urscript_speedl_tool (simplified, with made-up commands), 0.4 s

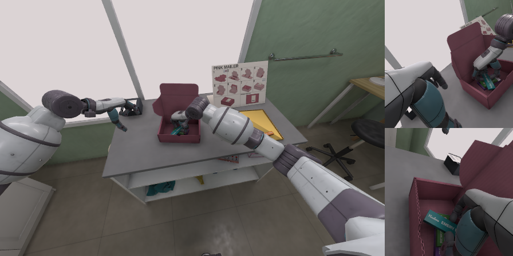R -79 611 524, -2 100 0, -76 -1 65, 13, tips 25 34 133, 26 80 135, 9 55 79. L -311 457 457, 26 96 8, -36 17 -92, 59, tips 21 -4 154, 21 -112 155, 9 -54 93. Base. Head -8 49. Camera 634, 0 75 66, 100 0 0

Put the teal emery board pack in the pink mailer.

right: speedl(in_tool([0.000, 0.001, -0.001, 0.00, 0.00, 0.00]), a=5)
right: rq_move(218)
right: set_thumb([0.000, -0.022, 0.005])
right: set_index([-0.003, 0.026, 0.005])
right: set_middle([0.000, -0.001, 0.000])
left: speedl(in_tool([0.000, 0.000, 0.000, 0.00, 0.00, 0.00]), a=5)
left: rq_move(129)
left: set_thumb([0.000, 0.000, 0.000])
left: set_index([0.000, 0.000, 0.000])
left: set_middle([0.000, 0.000, 0.000])
set_base([0.000, 0.000, 0.000])
set_head([0.00, 0.00])
